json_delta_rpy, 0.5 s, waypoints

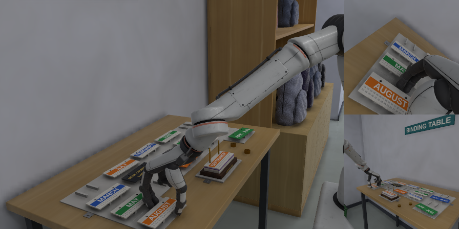R 564 340 22, 0 1 -100, 100 -6 0, 64, tips 21 23 177, 34 109 178, 9 109 178, -14 57 94, -31 56 85. Base. Camera 137 1026 542, 47 -83 -30, -88 -48 -5

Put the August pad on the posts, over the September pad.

{"arm": {"position": {"x": -0.1, "y": 0.3, "z": -0.2}, "grip": 0.38, "thumb": {"thumb_x": 1.1, "thumb_y": 6.9, "thumb_z": -0.9}, "index": {"index_x": -0.7, "index_y": -6.8, "index_z": -0.9}, "middle": {"middle_x": 0.0, "middle_y": -5.1, "middle_z": -0.9}, "ring": {"ring_x": 0.0, "ring_y": 0.1, "ring_z": -0.7}, "little": {"little_x": 0.4, "little_y": -0.1, "little_z": -0.4}}, "base": {"forward": 0.0, "left": 0.1, "turn_left": 0.0}}
